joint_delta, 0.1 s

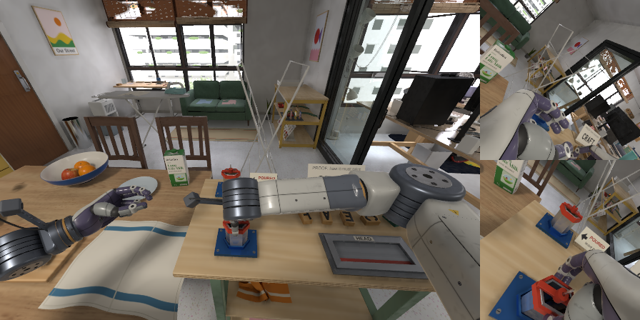R joints 91 16 -91 114 -127 93 -83, 481 39 943, 0 2 -100, 100 1 0, 48, tips 15 14 124, 24 77 125, 6 77 125, -10 43 56, -22 42 51. L joints 55 100 -79 126 46 27 121, 443 267 1053, 17 -98 0, -98 -17 0, 18, tips 15 -31 125, 24 -63 125, 6 -64 125, -10 -40 66, -22 -40 59. Torso joints 638. Camera 139 6 1372, 85 6 -53, 7 -100 0

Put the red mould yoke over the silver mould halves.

R499500499499500499500504t500497500i500503500m500503500r500500500l500500500 L500500500500499500501501t500500500i500501500m500500500r500500499l500500500
